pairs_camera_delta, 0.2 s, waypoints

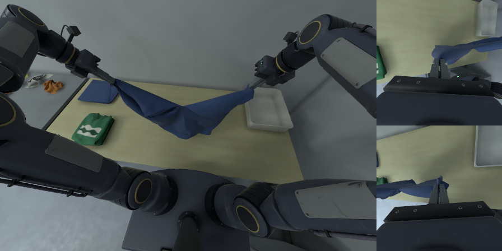R 261 -162 501, -20 18 96, 97 20 17, 3. L -315 -184 508, 44 27 86, 88 5 -46, 4. Base. Head 8 58. Camera 818, 0 -53 -85

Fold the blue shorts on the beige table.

R: position x=+15 y=-5 z=-37 rotation rx=+1.4 ry=-2.3 rz=-0.9 grip=-3 | L: position x=+14 y=-21 z=-24 rotation rx=+1.4 ry=+0.2 rz=-0.7 grip=-1 | base forward=+0 left=+0 turn_left=+0.0 | head pan=-0.1 tilt=-0.1
